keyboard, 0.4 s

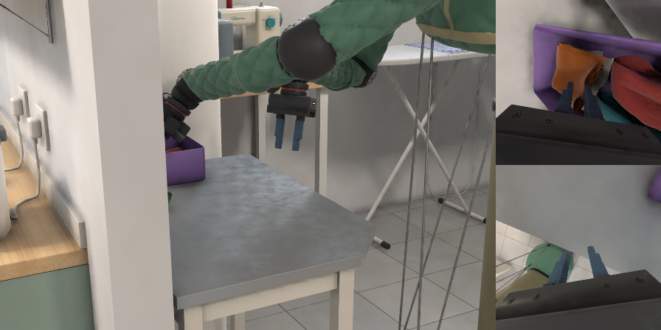R 88 468 1674, -13 96 -24, -87 0 48, 35. L -267 488 1698, -61 74 -29, 67 67 32, 20. Base. Camera 560, 0 30 96, 100 2 0

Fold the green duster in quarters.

L> d7 r17 w3 i1 l2 z3
